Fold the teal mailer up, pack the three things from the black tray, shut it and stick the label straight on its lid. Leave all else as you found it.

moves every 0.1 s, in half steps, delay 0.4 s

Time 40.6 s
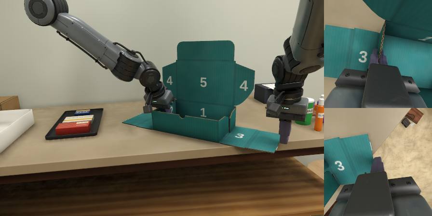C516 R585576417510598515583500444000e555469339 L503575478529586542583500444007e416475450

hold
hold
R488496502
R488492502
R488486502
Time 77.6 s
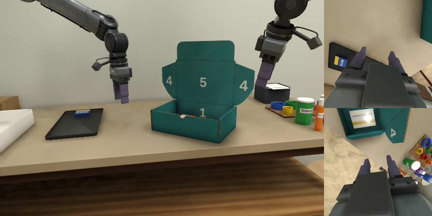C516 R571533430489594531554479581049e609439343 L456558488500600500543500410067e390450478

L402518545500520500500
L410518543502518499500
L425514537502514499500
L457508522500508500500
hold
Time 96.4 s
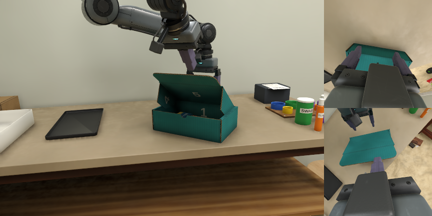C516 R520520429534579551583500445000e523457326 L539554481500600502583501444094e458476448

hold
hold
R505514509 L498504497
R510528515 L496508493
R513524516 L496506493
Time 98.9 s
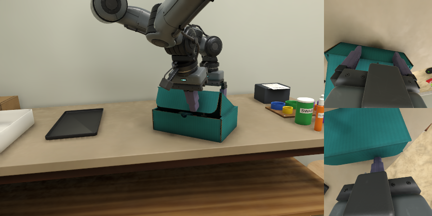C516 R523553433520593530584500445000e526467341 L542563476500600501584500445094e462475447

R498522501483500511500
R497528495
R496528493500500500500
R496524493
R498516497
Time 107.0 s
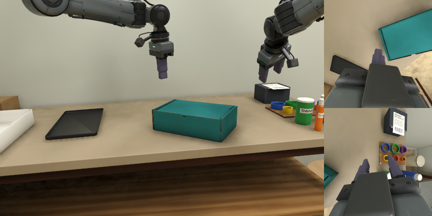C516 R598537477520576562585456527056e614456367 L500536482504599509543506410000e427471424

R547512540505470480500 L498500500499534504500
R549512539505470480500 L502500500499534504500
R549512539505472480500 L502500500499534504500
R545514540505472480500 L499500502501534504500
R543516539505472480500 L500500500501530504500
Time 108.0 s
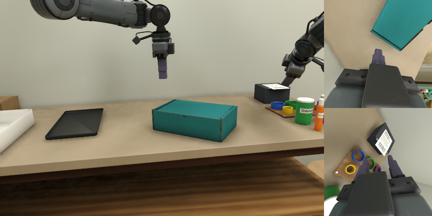C516 R625544499508562578536426556056e632454386 L500536482502600507479508403000e432473425

R503538538505474480500
R498524523503484489500
hold
R502500500
hold
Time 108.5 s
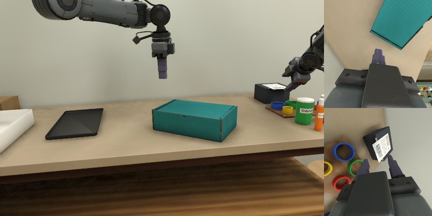C516 R630552511498558581505419558056e632459401 L500536482502600507476507403000e434473424

R501500504
R498502519
R498502535498500500500
R497500538
R500500527 L500500500
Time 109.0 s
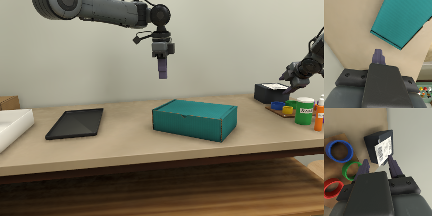C516 R630555515495557582497418557056e630460405 L500536482502600506476507403000e434473424

R499502511
hold
hold
R500498502500500498460
R500498502500500498460
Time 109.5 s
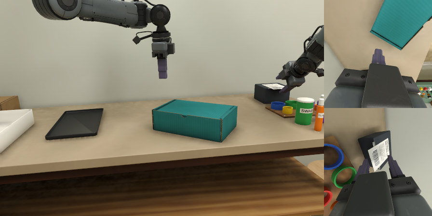C516 R630556522495557582497418557056e629462411 L500536482502600507476507403000e434473424

R500500500500500500460
R500500498500500500460
R500500500500500500460
hold
hold
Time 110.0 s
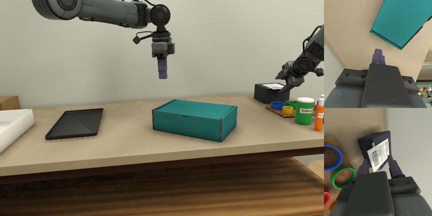C516 R630556522496558582496418558054e628462412 L500536482502600506476507403000e434473424

hold
hold
hold
hold
hold
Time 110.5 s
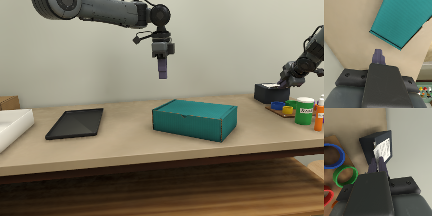C516 R630556522496558581496419558002e629462411 L500536482502600506476507403000e434473424

R500484490
R497460480
R490436467498500500500
R478414470500502500500
R461408477500506500500
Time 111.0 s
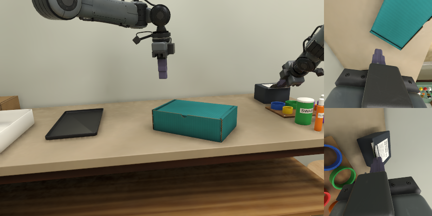C516 R630555522495557582497418557000e629462411 L500536482502600507476507403000e434473424

R446414482500508500500
R432426482500508500500
R421440482502508500500
R410464479502508501500
R400486477500510502500
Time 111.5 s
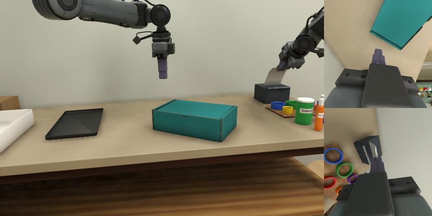C516 R623534515498558581498419558000e638452398 L500536482502600506476507403000e434473424

R398496478500510500500
R397500476500508500500
R399500475502508500500
R399500475502508500500
R399500475500508500500
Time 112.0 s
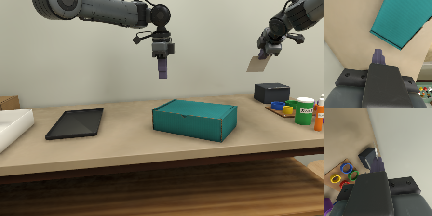C516 R599523509505558581504419558000e634454391 L500536482502600506476507403000e434473424

R400500477500508500500
R399502475500508500500
R399500475500510500500e402530502
R399500475500510500500
R400500477500508500500
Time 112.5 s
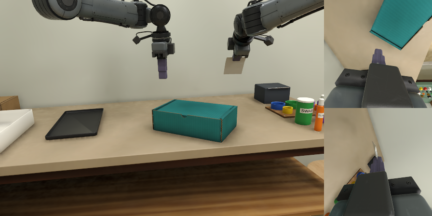C516 R571523503511558581508418557000e612468387 L500536482502600506476507403000e434473424

R406500478500508500500
R419500481500506500500
R454500489500504500500
R487500497
hold
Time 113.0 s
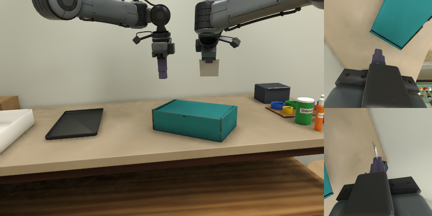C516 R543523496518558580513419556000e584475387 L500536482502600506476507403000e434473424

hold
R500500500 B499501499
B492504491
B481509478
B468516463
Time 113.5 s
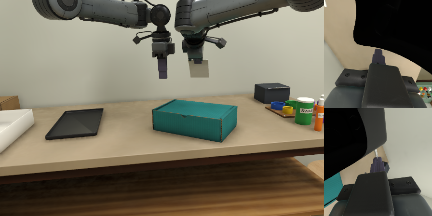C516 R535523494520558579514418556000e573475387 L500536482502600506476507403000e434473424

B458522452
B452526444
B451527441
B452526443
B457523449
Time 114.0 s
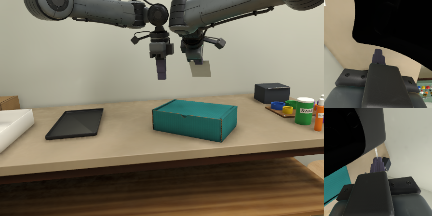C516 R534523484526558577519418555000e565475377 L498536475502600506468507405000e429473422

B466518460
B478512474
B491505489
hold
hold
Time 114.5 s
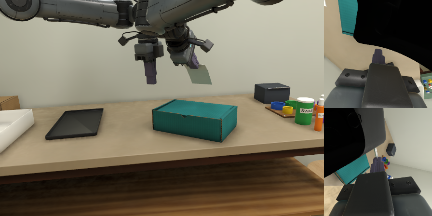C516 R526523457542558570530419550000e534475346 L489536456503600506449506414000e411473420

hold
hold
hold
hold
R500524500 L519506526
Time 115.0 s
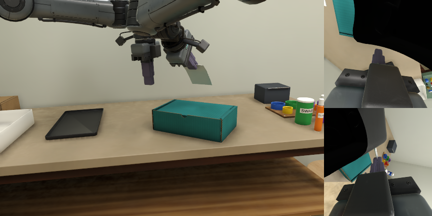C516 R525523454544558569532418549000e526475341 L488536454504600506446507416000e406473420

R498546501 L541510552
R502552503 L552510562
R498552501500498500500 L549512559
R496554500 L552516552
R497552499 L562518541
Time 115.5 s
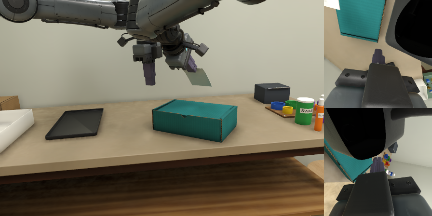C516 R524527454544558568532419549000e526475341 L490537458503600506446507416000e409474420

R496542493 L567520523
R490534485500500500500 L569522508
R488536481 L571528495
R488538481 L569530489
R490536485 L563536483
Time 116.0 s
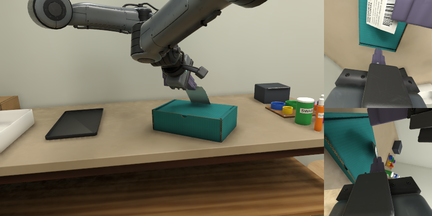C516 R524541454544558569531418549000e526476345 L506541472503600505446506416000e426478430

R492536488 L557542478
R496532493 L545540478
R498526497 L534534483
R499514498 L517528489
L505522497
